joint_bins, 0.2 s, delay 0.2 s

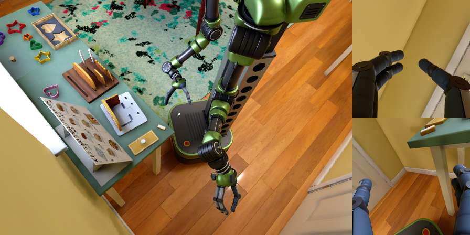R joints -11 -19 72 86 -99 -14, 242 45 756, 27 94 -22, 89 -33 -32, 126, tips 0 -75 146, 12 74 147, -12 74 147. L joints 59 -9 120 -53 -82 -28, 207 695 988, 14 92 -36, -93 0 -36, 24, tips 0 21 145, 12 -20 147, -12 -20 147. Torso joints 641. Base. Camera 493 748 1927, -17 -45 -88, -97 22 7

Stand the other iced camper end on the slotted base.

128 128 129 128 128 129 255 128 128 128 128 128 128 128 128 128 128 128 128 128 128 127 47 128 128 128 128 128 128 128 128 128 126 128 128 128
